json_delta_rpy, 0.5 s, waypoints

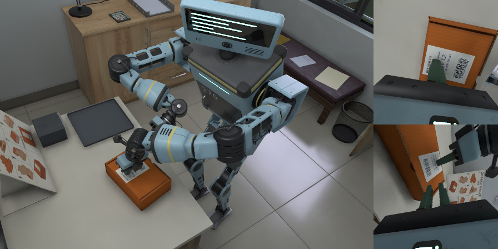R 471 -57 121, 88 0 -48, 48 1 88, 16. L 589 -16 87, 14 -24 -96, -99 -1 -14, 0. Base. Camera 955 610 1081, -52 -48 -71, -73 68 8

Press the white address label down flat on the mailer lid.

{"right": {"position": {"x": 30.1, "y": -101.6, "z": 19.7}, "rotation": {"roll": -0.1, "pitch": 11.4, "yaw": 0.0}, "grip": 0.56}, "left": {"position": {"x": -30.4, "y": 0.2, "z": 8.3}, "rotation": {"roll": 0.2, "pitch": 0.2, "yaw": 0.0}}}
